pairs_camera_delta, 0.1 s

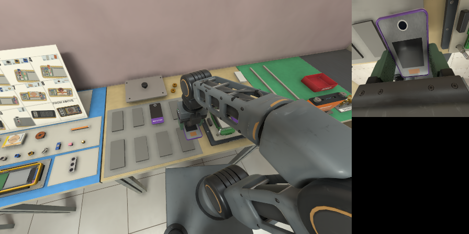R 54 21 525, -1 59 81, 97 -19 15, 62. Base. Head -4 54. Camera 548, 0 -58 -81

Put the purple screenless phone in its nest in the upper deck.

position x=+52 y=-17 z=+6 rotation rx=+0.1 ry=+0.4 rz=-0.3 grip=-7 | base forward=+0 left=+0 turn_left=+0.0
